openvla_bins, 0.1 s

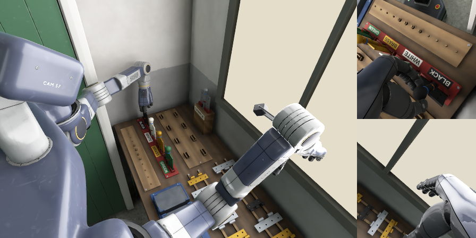R 314 120 607, 0 75 66, 83 -36 42, 96, tips 15 -12 123, 21 106 124, 4 106 125, -13 107 122, -28 104 102. L -196 -68 1229, -3 42 91, -6 -91 42, 23, tips 15 -26 125, 24 -65 125, 6 -65 125, -10 -43 56, -22 -42 51. Base. Camera 1749, 0 -75 -66

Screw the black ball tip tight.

128 128 128 128 128 128 255 128 128 128 128 128 128 128 128 128 128 128 128 128 128 128 128 128 128 128 97 101 81 128 129 128 128 126 128 128 127 128 128 129 130 128 129 129 128 128 128
